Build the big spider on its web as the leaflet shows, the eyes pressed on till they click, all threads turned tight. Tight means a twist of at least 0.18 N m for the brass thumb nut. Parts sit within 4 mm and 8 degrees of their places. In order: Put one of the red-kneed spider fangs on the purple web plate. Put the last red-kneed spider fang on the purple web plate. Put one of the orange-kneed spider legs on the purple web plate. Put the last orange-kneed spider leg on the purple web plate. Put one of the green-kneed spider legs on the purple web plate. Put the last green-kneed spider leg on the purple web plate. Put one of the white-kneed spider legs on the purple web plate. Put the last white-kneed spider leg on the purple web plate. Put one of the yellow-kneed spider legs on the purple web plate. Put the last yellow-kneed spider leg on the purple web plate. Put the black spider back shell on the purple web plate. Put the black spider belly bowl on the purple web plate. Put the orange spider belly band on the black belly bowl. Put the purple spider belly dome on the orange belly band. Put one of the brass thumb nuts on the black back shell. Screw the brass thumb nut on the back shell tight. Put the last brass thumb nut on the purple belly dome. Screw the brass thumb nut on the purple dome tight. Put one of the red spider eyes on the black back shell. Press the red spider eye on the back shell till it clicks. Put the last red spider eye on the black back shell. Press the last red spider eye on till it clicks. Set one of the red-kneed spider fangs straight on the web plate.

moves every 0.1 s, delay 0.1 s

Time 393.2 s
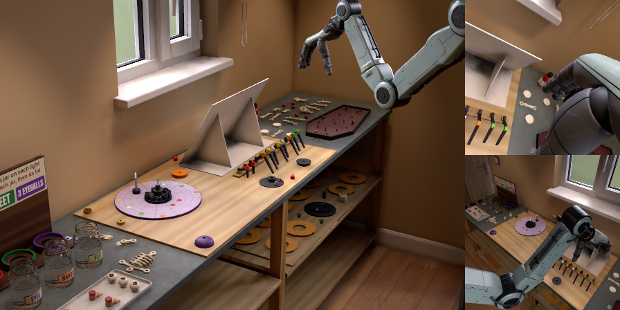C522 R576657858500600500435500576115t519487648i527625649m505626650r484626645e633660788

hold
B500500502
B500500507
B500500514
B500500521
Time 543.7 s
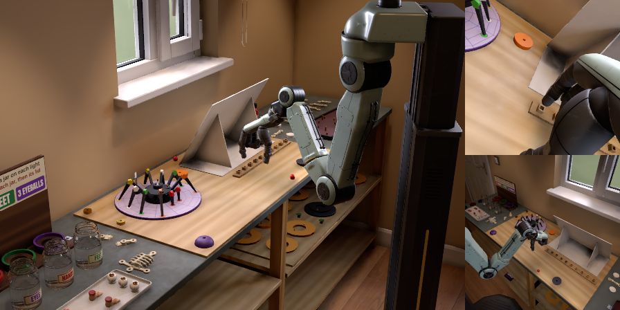C522 R523719792498600494418502558048t520510649i520602650m508552589r487548580e580719726

R551508537502499498500
R551509539502498499500
R549511542502497499500
R547512543502496499500
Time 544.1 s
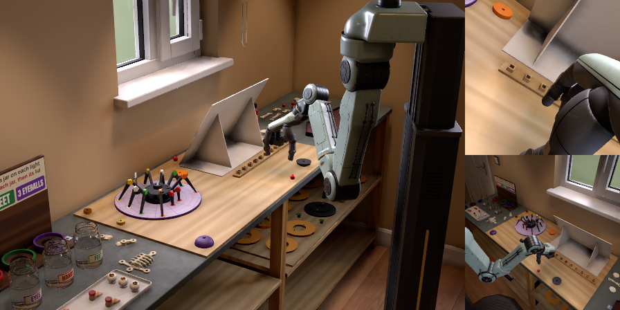C522 R545722809499600496417501556048t520510649i520602650m508552589r487548580e585718733

R541512540502496499500
R534513536503496499500
R524512527503496499500
R514511518502497500500
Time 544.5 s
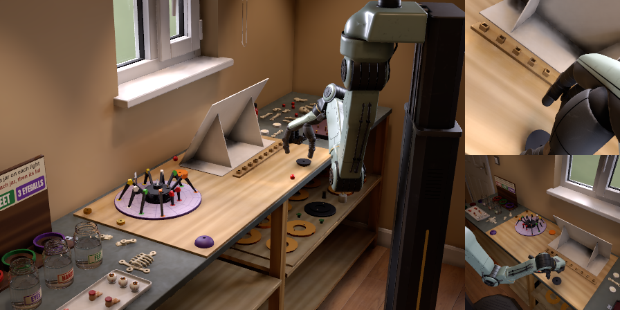C522 R562728825500600499414500550048t520510649i520602650m508552589r487548580e590715742

R506508509
R502503503
hold
hold
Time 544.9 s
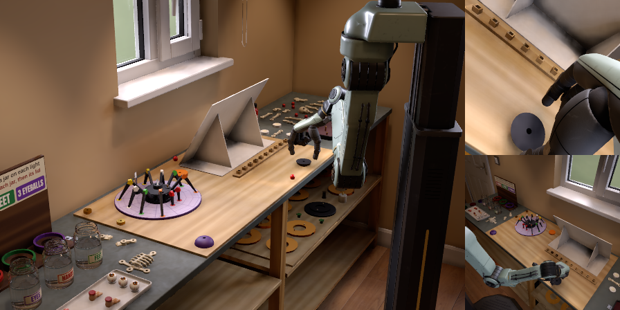C522 R565731829499600500413500549048t520510649i520602650m508552589r487548580e591715743

R499506499
R499513499
R500515499
R500512500t500502500i500499500
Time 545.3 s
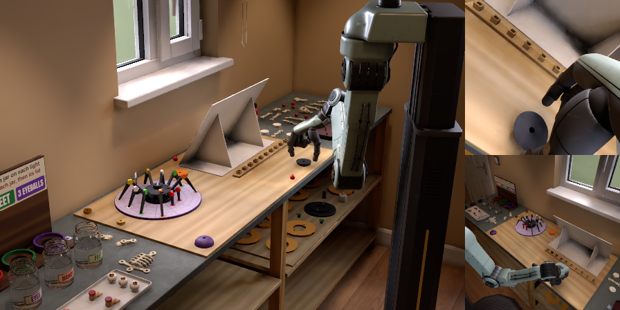C522 R565735829500600500413500549048t520510649i520602650m508552589r487548580e591716741

R500508500t500505500i500496500
R500505500t500508500i500492500
Rt500510500i500490500
Rt500511500i500489500
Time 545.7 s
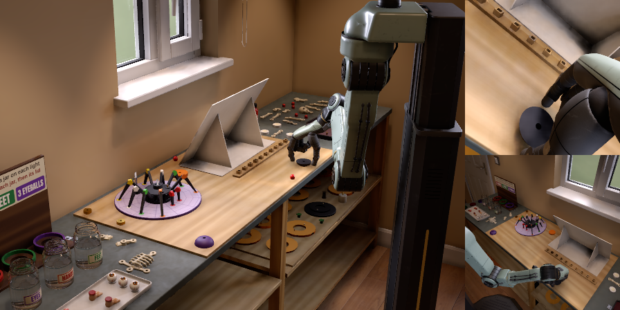C522 R565738829500600500413500549037t520517649i520595650m508552589r487548580e591716740

Rt500505500i500498500
Rt500502499i500496499r500500499
Rt500506499i501492499m500500496r500500497
Rt500509498i501488498r500500496
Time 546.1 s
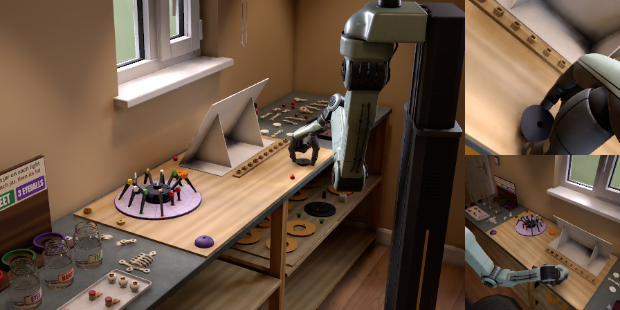C522 R565738829500600500413500549032t519521649i520591650m508553588r487548579e591716740

R500499499t501510499m500500496
R500494499t501512498i501488498m500500496r500500496
R498487499m500500496
R492479497m500500496r500500497
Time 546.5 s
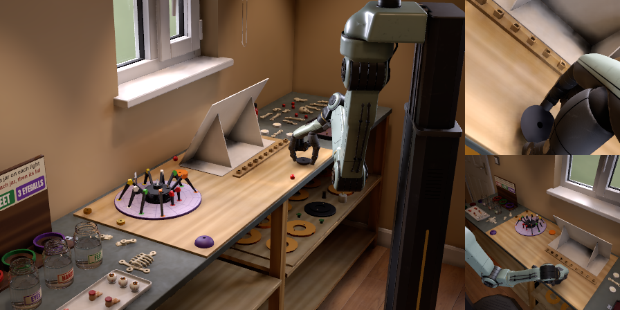C522 R565735828500600500413500549031t519521648i519590650m508553583r487548574e591716741

R482474492m500500496r500501497
R467473485500501500500
R453475479500503500500m500500497r500501497
R445479476500505500500
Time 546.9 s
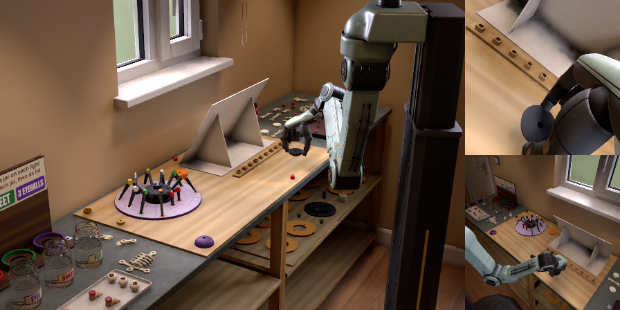C522 R548722821500600501414500552031t519521648i519590650m508553578r487549570e586716741

R443483474499505500500m500501498r500501498
R442487473499504500500
R441489473500504501500m500501499r500502498
R440491473500505501500
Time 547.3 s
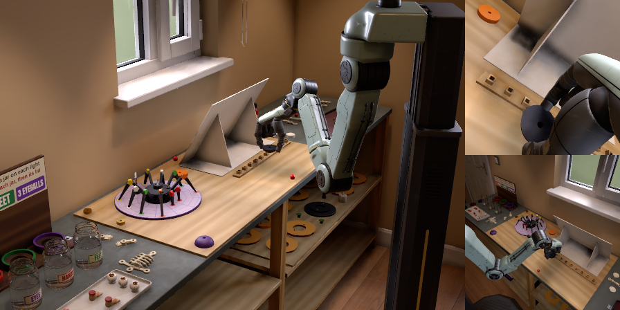C522 R525717811501600500418501557031t519521648i519590650m508554576r487551568e576716738

R441492473500505501500
R441493473500504501500
R441494473500504501500
R440495474500505501500
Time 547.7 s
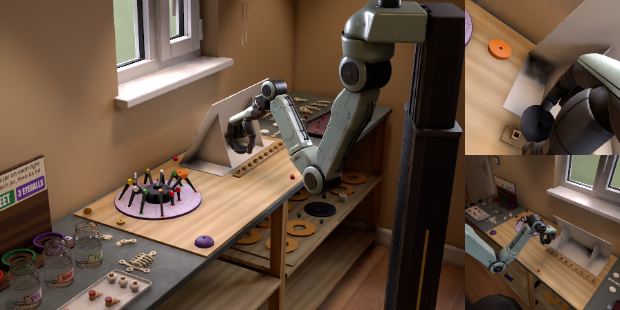C522 R499714799501600500422501563032t519521648i519590650m508554576r487552567e565715735

R439495473500505501500
R440496473501504501500
R441497473501504500500
R440498473500505500500
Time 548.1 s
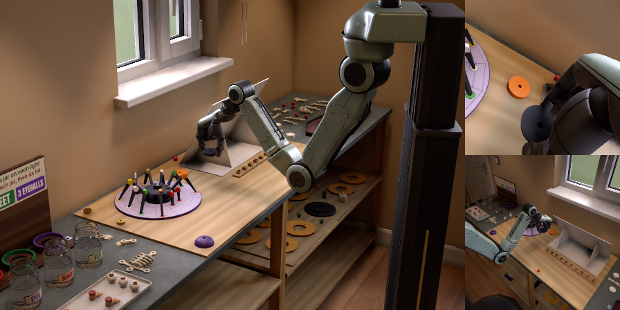C522 R472713788501600500427500569032t519521648i519590650m508554576r487552567e551710733

R440498473500505501500
R440499473500505501500
R440500473500505501500
R441500473500505501500
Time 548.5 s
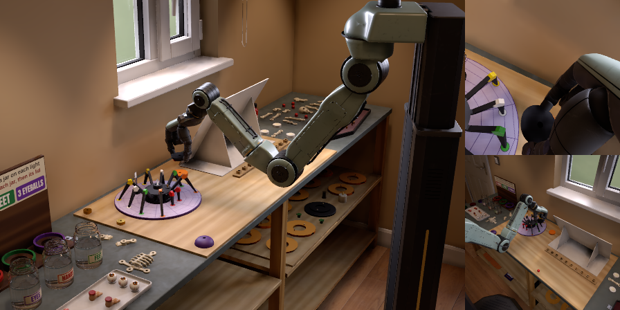C522 R445712776501600500433501574032t519521648i519590650m508554576r487552567e534702729

R442501474501505501500
R447502477501505501500
R454504480500504501500
R467505486500503501500
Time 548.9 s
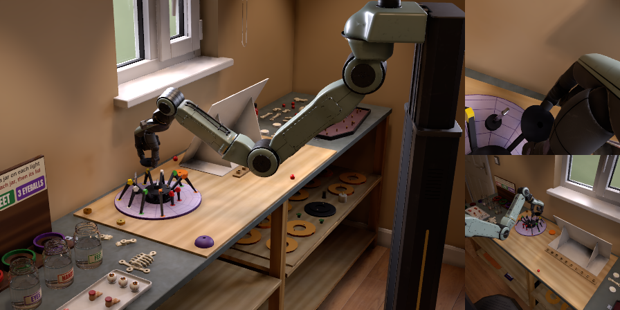C522 R421713765501600500439501579032t519521648i519590650m508554576r487552567e518691724

R479505492500502501500
R490503497
hold
R501500501500500501500
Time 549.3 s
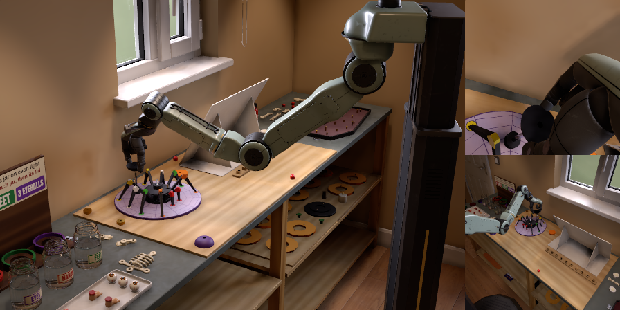C522 R415715763501600500440500580032t519521648i519590650m508554576r487552567e515688723

hold
R500501501
R499504501499500499500
R500506502498500497500
